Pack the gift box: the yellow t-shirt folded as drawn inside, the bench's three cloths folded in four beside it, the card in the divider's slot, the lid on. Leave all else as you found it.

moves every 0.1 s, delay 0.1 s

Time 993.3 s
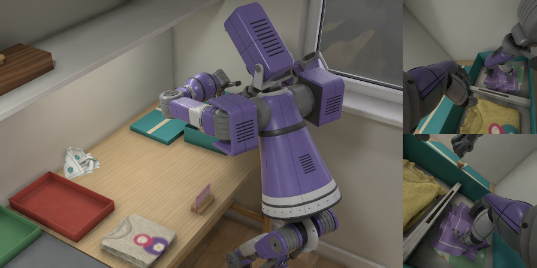C534 R543812762498600501415498553057t515511624i521583625m504583625r488584622e622726721 L523783739506600507522505403036t515479624i521428626m504428625r488427622e476734654

hold
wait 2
R501500499t500497500i500503500m500502500r500502500
R502501498t500492500i500508500m500508500r500508500
R502501498t500487500i500513500m500512500r500513500
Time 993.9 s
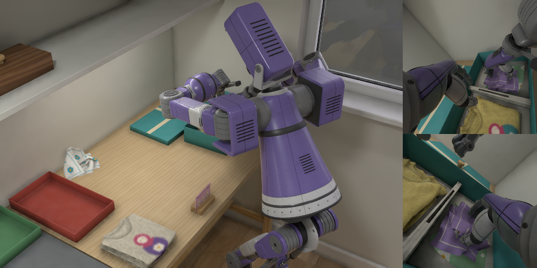C534 R544813762498600501415498553060t515509624i521584625m504584625r488585622e622726721 L523783739506600507522505403036t515479624i521428626m504428625r488427622e476734654

R502501498t500490500i500510500
R503501498r500505499
R503500498
R502500498e501496500
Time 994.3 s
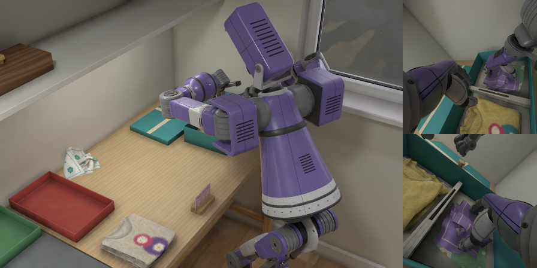C534 R545813761498600501415498553082t515498624i521596625m504595625r488596622e623726721 L523783739506600507522505403036t515479624i521428626m504428625r488427622e476734654

R502500498
R502500498
R503500499
R502500499
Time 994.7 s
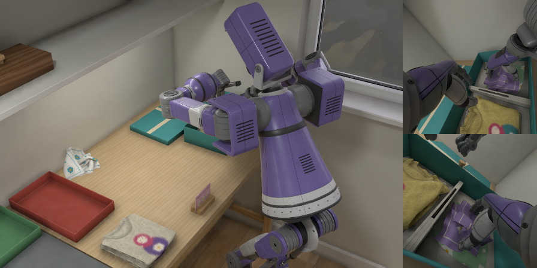C534 R546813760498600501415498553083t515498624i521596625m504595625r488596621e624725721 L523783739506600507522505403036t515479624i521428626m504428625r488427622e476734654

hold
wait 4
R499500500
hold
hold
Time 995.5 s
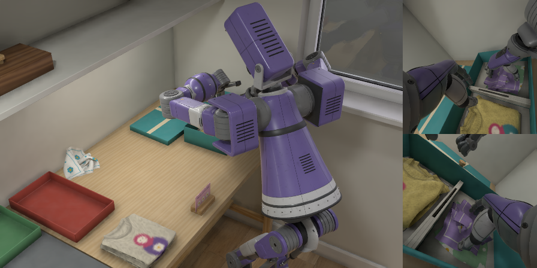C534 R546813760498600501415498553083t515498624i521596625m504595625r488596621e624725721 L523783739506600507522505403036t515479624i521428626m504428625r488427622e476734654

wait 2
R500494500
R500487500
R500479501
R501474502
